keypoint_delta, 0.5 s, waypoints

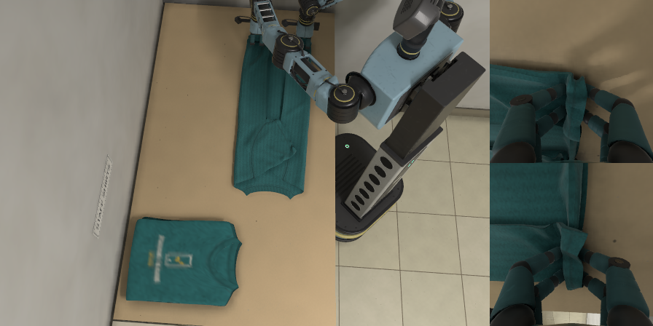R 252 1637 1204, 0 100 -5, 8 6 100, 11, tips 18 -17 128, 19 10 126, -19 11 126, -19 -12 127. L 72 1637 1218, 0 100 -5, 8 5 100, 15, tips 19 18 128, 19 -13 127, -19 -13 127, -19 12 127. Base. Camera 1651, 1 92 38, 100 -1 0

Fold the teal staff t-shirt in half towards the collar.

R500502500501500495501500505t500500502i500505504m500504503r500497504 L500502501501500507500500492t500502503i500494504m500494504r500506503 B500500500
